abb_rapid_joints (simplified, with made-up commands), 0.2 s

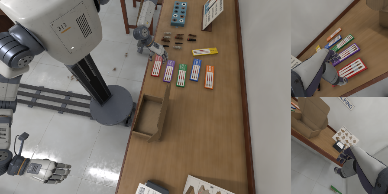R joints -28 36 43 112 87 -66 -47, 389 -456 974, 30 16 -94, 84 43 34, 21, tips 15 29 124, 21 64 126, 4 64 126, -13 65 122, -27 67 109. L joints 46 79 -99 138 2 -74 110, 336 318 881, 1 1 -100, -91 -41 -2, 70, tips 15 -4 124, 21 -89 125, 4 -89 125, -13 -90 122, -28 -92 108. Torso joints 783. Base. Camera 682 -225 1676, -28 32 -90, 79 61 -3
T_ROB_R: MoveAbsJ [-27.7,36.1,43.5,112.4,87.3,-65.7,-47.4], v10, fine, tool0;
T_ROB_R: g_MoveTo 20.7;
T_ROB_R: Set_thumb [15.1,28.7,124.5];
T_ROB_R: Set_index [20.8,64.4,125.6];
T_ROB_R: Set_middle [3.7,64.5,125.6];
T_ROB_R: Set_ring [-12.7,64.8,121.9];
T_ROB_R: Set_little [-27.2,66.8,108.9];
T_ROB_L: MoveAbsJ [46.2,78.5,-99.0,138.5,2.5,-74.4,110.2], v10, fine, tool0;
T_ROB_L: g_MoveTo 70.1;
T_ROB_L: Set_thumb [14.8,-4.1,124.5];
T_ROB_L: Set_index [21.4,-89.0,125.5];
T_ROB_L: Set_middle [3.9,-89.3,125.3];
T_ROB_L: Set_ring [-12.6,-89.9,121.6];
T_ROB_L: Set_little [-27.6,-91.8,108.3];
Set_torso [783.2];
Set_base [0.0,0.0,0.0];

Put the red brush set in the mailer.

T_ROB_R: MoveAbsJ [-27.7,36.2,43.4,112.3,87.2,-65.7,-47.4], v10, fine, tool0;
T_ROB_R: g_MoveTo 20.6;
T_ROB_R: Set_index [20.8,64.0,125.6];
T_ROB_R: Set_middle [3.8,64.6,125.6];
T_ROB_R: Set_ring [-12.0,64.2,121.9];
T_ROB_R: Set_little [-27.3,66.9,108.9];
T_ROB_L: MoveAbsJ [44.1,79.7,-100.1,136.5,-0.3,-71.4,112.0], v150, fine, tool0;
T_ROB_L: g_MoveTo 70.6;
T_ROB_L: Set_thumb [14.8,-3.7,124.5];
T_ROB_L: Set_index [21.3,-88.8,125.5];
T_ROB_L: Set_middle [3.9,-89.2,125.3];
T_ROB_L: Set_ring [-12.5,-89.6,121.6];
T_ROB_L: Set_little [-27.3,-91.1,108.6];
